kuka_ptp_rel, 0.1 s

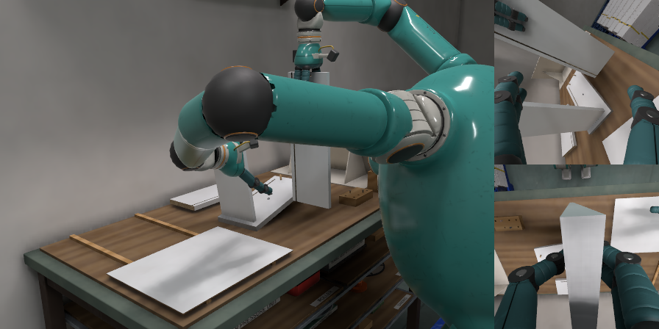R joints 142 47 -88 97 129 -89 -12, 379 -7 358, -1 0 -100, 0 100 0, 5, tips 0 -12 144, 12 10 146, -12 10 146. L joints 69 103 -70 118 3 50 99, 385 193 245, 6 -96 -26, -45 21 -87, 126, tips 0 76 145, 12 -75 147, -12 -74 147. Torso joints 452. Base. Camera -258 976 480, 64 -73 -24, -76 -65 -3

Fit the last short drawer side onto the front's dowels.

R: PTP_REL {A1 -0.35, A2 1.78, A3 0.20, A4 1.07, A5 -0.23, A6 -0.48, A7 -0.53}
R: GRIP(0.0)
L: PTP_REL {A1 -0.39, A2 -0.29, A3 1.00, A4 -2.08, A5 -1.54, A6 1.15, A7 -6.49}
